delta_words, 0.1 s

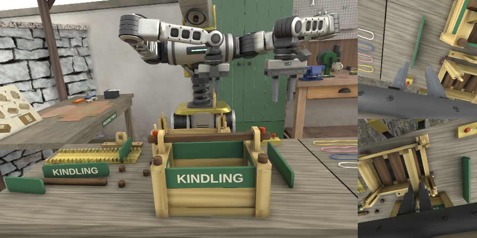R 124 188 876, -1 100 1, 99 1 -10, 8. L 321 175 723, 0 100 0, -100 0 7, 35. Base. Camera 433, -2 30 95, 100 7 0

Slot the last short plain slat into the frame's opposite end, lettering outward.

R right 30 down 20 near 2 tipaway 0 close 8 L right 0 B500500500
